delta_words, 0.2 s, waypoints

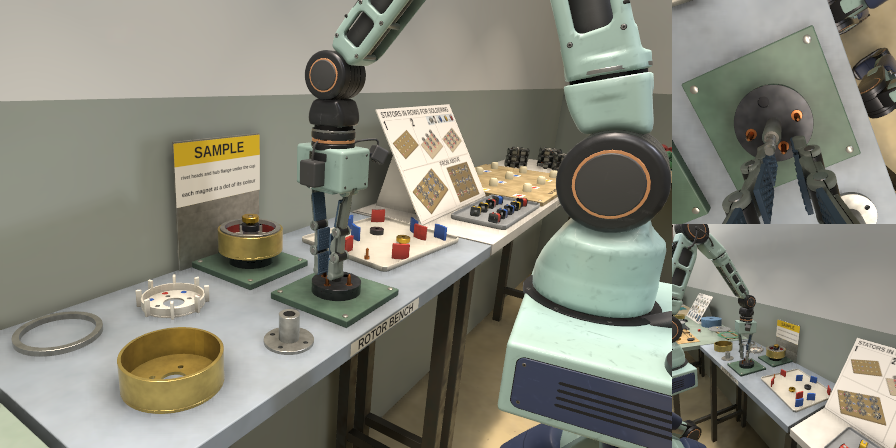R 1 291 741, 0 100 -1, 71 -1 -70, 18. Base. Camera 358, 1 29 96, 100 -4 0

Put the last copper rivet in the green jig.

R right 5 up 68 away 16 tipaway 0 open 1 B500500500
